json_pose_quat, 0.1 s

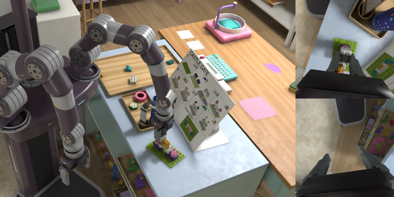R 323 -134 148, 0 0 -100, 0 100 0, 94. L 420 282 79, 0 0 -100, 13 99 0, 31. Base. Camera 985 -687 1325, -41 61 -68, 79 61 7
{"right": {"position": [0.323, -0.134, 0.148], "rotation": [0.001, 0.000, -1.000, 0.000], "gripper": 0.094}, "left": {"position": [0.420, 0.282, 0.079], "rotation": [0.000, 0.064, 0.998, -0.001], "gripper": 0.031}, "base": [0.000, 0.000, 0.000]}

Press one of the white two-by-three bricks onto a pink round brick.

{"right": {"position": [0.324, -0.134, 0.148]}, "left": {"position": [0.420, 0.282, 0.078], "gripper": 0.000}}
